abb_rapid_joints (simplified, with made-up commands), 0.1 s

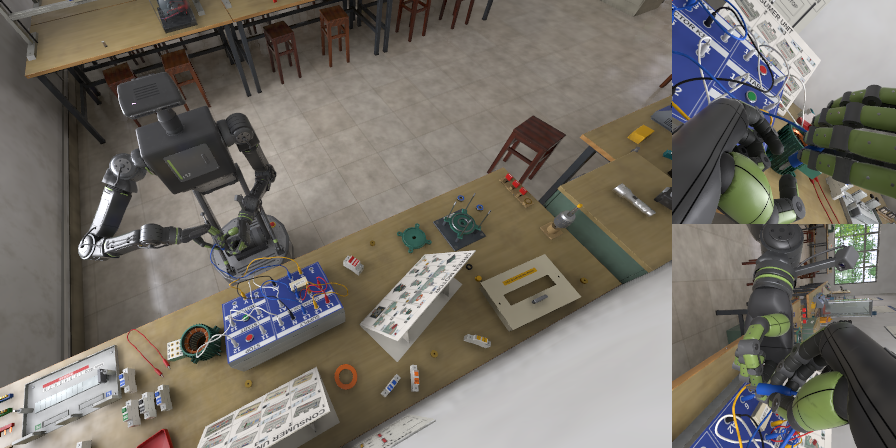R joints 54 45 -51 123 88 -55 -66, 420 -31 1009, 57 39 -73, -46 88 12, 2, tips 15 40 124, 21 59 125, 4 55 125, -13 51 122, -28 54 109. L joints -6 8 -23 127 25 -35 70, 421 -25 973, 27 -96 -10, -96 -27 0, 12, tips 18 -28 106, 17 -66 108, 7 -43 74, -10 -40 64, -22 -39 57. Torso joints 412. Base. Camera 1095 178 2018, -47 19 -86, 44 90 -4
T_ROB_R: MoveAbsJ [54.2,45.3,-50.8,122.7,87.6,-54.5,-65.9], v10, fine, tool0;
T_ROB_R: g_MoveTo 2.4;
T_ROB_R: Set_thumb [15.1,39.6,124.0];
T_ROB_R: Set_index [21.0,59.1,125.1];
T_ROB_R: Set_middle [4.0,55.0,125.3];
T_ROB_R: Set_ring [-12.8,51.1,121.9];
T_ROB_R: Set_little [-27.8,53.6,108.8];
T_ROB_L: MoveAbsJ [-5.5,7.6,-23.1,127.1,24.6,-34.8,69.7], v10, fine, tool0;
T_ROB_L: g_MoveTo 11.6;
T_ROB_L: Set_thumb [17.6,-28.3,106.0];
T_ROB_L: Set_index [17.3,-66.5,107.6];
T_ROB_L: Set_middle [6.5,-43.4,73.6];
T_ROB_L: Set_ring [-9.9,-39.6,64.0];
T_ROB_L: Set_little [-21.7,-38.9,56.8];
Set_torso [411.5];
Set_base [0.0,0.0,0.0];

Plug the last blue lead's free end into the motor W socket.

T_ROB_R: g_MoveTo 0.0;
T_ROB_R: Set_thumb [17.1,60.0,115.6];
T_ROB_R: Set_index [20.2,47.1,120.5];
T_ROB_R: Set_middle [4.5,48.1,121.8];
T_ROB_R: Set_little [-27.9,53.6,108.8];
T_ROB_L: MoveAbsJ [-6.3,14.4,-21.6,129.4,27.4,-34.3,72.3], v300, fine, tool0;
T_ROB_L: g_MoveTo 11.5;
T_ROB_L: Set_thumb [17.5,-28.2,106.0];
T_ROB_L: Set_index [17.0,-66.3,107.5];
T_ROB_L: Set_middle [6.5,-43.5,73.8];
T_ROB_L: Set_ring [-9.9,-39.6,65.3];
T_ROB_L: Set_little [-20.7,-38.9,58.9];
